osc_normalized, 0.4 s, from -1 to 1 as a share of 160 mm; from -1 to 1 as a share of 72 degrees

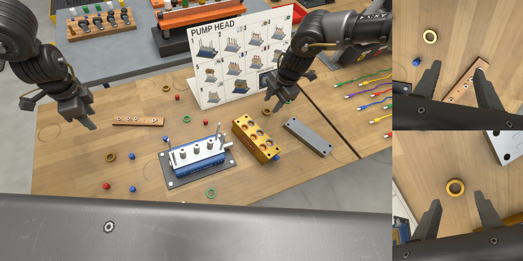R 566 -263 65, 0 0 -100, -92 -39 0, 49. L 411 341 150, 1 0 -100, 92 39 0, 49. Base. Head 3 60. Camera 117 3 621, 50 2 -87, 5 -100 0

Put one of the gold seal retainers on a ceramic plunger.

[0.016, -0.019, -0.074, 0.000, 0.000, 0.000, 0.10, 0.000, 0.000, 0.000, 0.000, 0.000, 0.000, 0.12, 0.000, 0.000, 0.000, 0.000, 0.000]
